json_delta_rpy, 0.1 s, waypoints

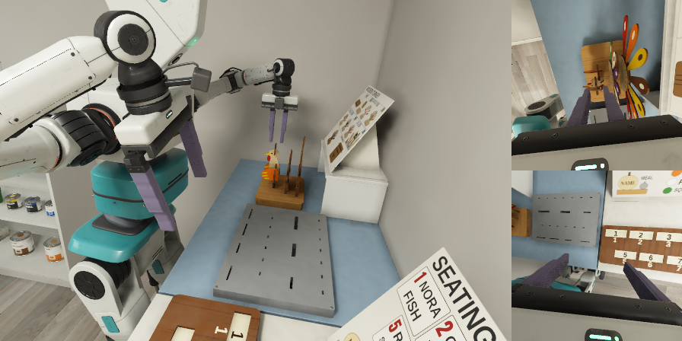R 314 -294 280, 17 25 -95, 3 -97 -25, 128. L 366 374 202, 0 0 -100, 100 6 0, 29. Base. Camera 529 -724 531, -19 90 -39, 97 24 7

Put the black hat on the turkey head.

{"right": {"position": {"x": 0.3, "y": 0.4, "z": -0.4}, "rotation": {"roll": -0.4, "pitch": 0.4, "yaw": 0.0}}, "left": {"position": {"x": 0.3, "y": -0.3, "z": 58.4}, "rotation": {"roll": 0.0, "pitch": 0.3, "yaw": 0.0}}, "base": {"forward": 0.1, "left": 0.0, "turn_left": 0.0}}
